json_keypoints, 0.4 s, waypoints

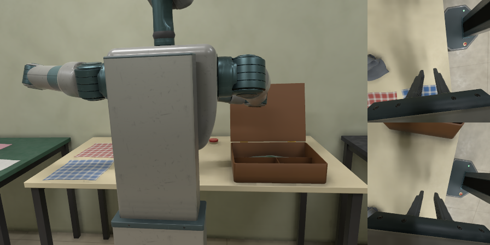R 419 22 140, 1 1 -100, -100 -1 -1, 34. L 421 288 138, 0 -2 -100, -100 -1 0, 32. Base. Camera -786 -164 535, 96 14 -23, 13 -99 -4
{"right": {"points": [418.5, 20.3, 260.2, 446.5, 22.2, 140.5, 392.2, 21.7, 140.1]}, "left": {"points": [421.0, 290.5, 257.9, 395.3, 288.1, 137.8, 446.9, 288.5, 137.9]}, "base": [0.0, 0.0, 0.000]}

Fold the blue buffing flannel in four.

{"right": {"points": [410.8, 54.7, 257.1, 437.9, 57.5, 137.1, 383.7, 57.0, 137.1]}, "left": {"points": [410.6, 288.6, 256.5, 384.4, 286.3, 136.6, 436.1, 286.6, 136.4]}, "base": [-0.1, 0.0, 0.000]}
